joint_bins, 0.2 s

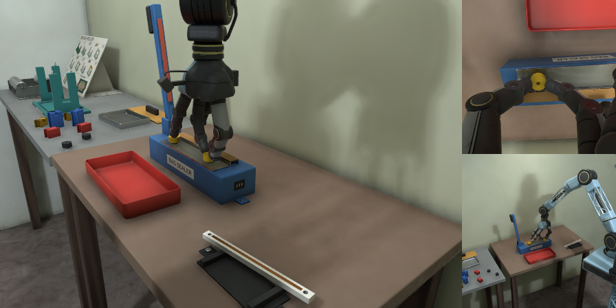R joints 13 39 23 104 -22 41 -44, 714 55 101, 0 0 -100, 40 92 0, 18, tips 0 -23 176, 30 113 166, 0 19 177, -30 114 166. Torso joints 531. Camera 171 -388 355, 76 54 -36, 58 -81 1

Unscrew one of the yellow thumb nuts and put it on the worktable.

141 132 146 127 111 133 66 6 128 128 128 128 128 128 128 128 128 128 128 128 128
